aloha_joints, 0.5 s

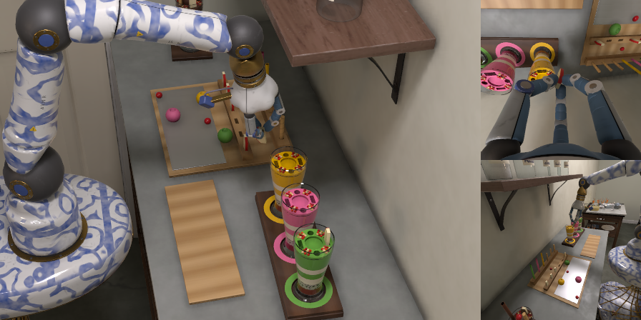R joints 28 7 25 100 8 62 -66, 503 8 1068, 19 17 -97, 48 84 25, 7, tips 0 -13 147, 9 5 147, -10 6 147. Torso joints 482. Base. Camera 205 -1151 2053, 16 73 -67, 98 -21 0
[0.489, 0.130, 0.442, 1.751, 0.144, 1.088, -1.152, 0.05, 0.000, -0.013, 0.147, 0.009, 0.005, 0.147, -0.010, 0.006, 0.147, 0.482, 0.000, 0.000, 0.000]

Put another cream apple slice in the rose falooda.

[0.500, 0.116, 0.332, 1.720, 0.111, 1.003, -0.615, 0.00, 0.000, -0.010, 0.147, 0.008, 0.002, 0.146, -0.010, 0.004, 0.146, 0.482, 0.000, 0.000, 0.000]
